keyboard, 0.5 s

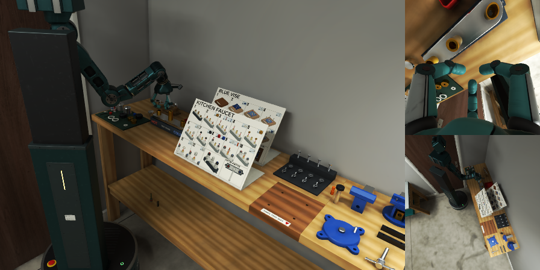R -181 637 1559, 0 100 0, -31 0 -95, 29, tips 0 -23 138, 20 11 138, -20 11 138. Base. Camera 791, 2 45 89, 100 -5 0

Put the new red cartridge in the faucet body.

> z119 thumb 0 -55 10 index 48 27 10 middle -47 28 10
